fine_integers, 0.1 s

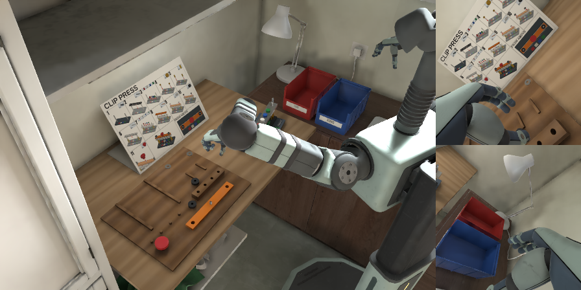R 427 -349 318, 0 0 -100, 100 0 0, 81, tips 13 -10 103, 18 89 104, 3 90 105, -11 90 102. L 471 362 140, 0 0 -100, -88 -47 0, 38, tips 12 -14 105, 20 -65 105, 5 -65 105, -8 -33 55. Base. Camera -394 822 1091, 64 -35 -69, -48 -88 0
42747,-34894,31768,-22201,-22209,21,8060,1256,-1037,10329,1774,8899,10427,331,8963,10528,-1054,8990,10218,47108,36201,14019,-26914,16193,70,3842,1222,-1379,10455,2039,-6470,10520,511,-6492,10520,-823,-3348,5544,0,0,0

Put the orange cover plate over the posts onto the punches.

42745,-34868,31771,-22203,-22204,43,8060,1251,-1032,10330,1776,8897,10428,329,8961,10529,-1056,8988,10219,44271,39637,12929,-26777,16432,96,4019,1238,-1364,10455,2038,-6633,10520,510,-6533,10518,-821,-3348,5554,13,-10,4
